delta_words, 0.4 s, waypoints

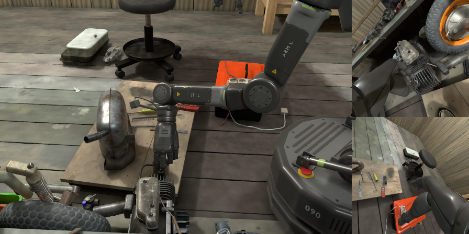R 198 363 1232, 0 100 0, -65 0 76, 96, tips 15 -12 123, 21 106 124, 4 106 125, -13 107 122, -28 104 102. L -45 718 759, 0 100 1, 4 -1 100, 14, tips 15 -32 125, 24 -61 125, 6 -61 126, -10 -41 66, -21 -39 60. Camera 965, 0 58 82, 100 0 0

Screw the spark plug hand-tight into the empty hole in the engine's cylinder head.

R right 0 tipaway 0 L left 1 up 1 away 4 tipnear 1 ccw 11 close 2t501499500i500500500m500500500l500500500
